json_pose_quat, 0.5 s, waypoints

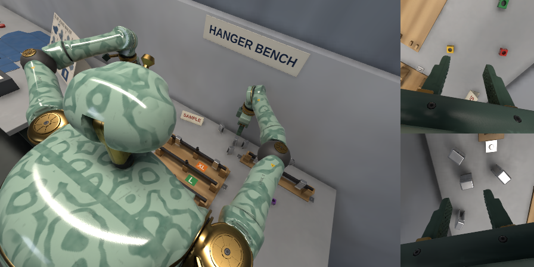R 646 -109 117, 0 -1 -100, -99 -11 1, 48. L 463 398 211, 0 0 -100, 91 40 0, 50. Base. Camera 1 -184 751, 59 26 -76, 54 -83 14
{"right": {"position": [0.646, -0.109, 0.117], "rotation": [0.004, 0.746, -0.666, 0.000], "gripper": 0.048}, "left": {"position": [0.463, 0.398, 0.211], "rotation": [0.000, 0.546, 0.838, 0.000], "gripper": 0.050}, "base": [0.000, 0.000, 0.000]}

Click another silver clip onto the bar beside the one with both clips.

{"right": {"position": [0.647, -0.110, 0.054], "rotation": [-0.001, 0.750, -0.662, 0.003]}}
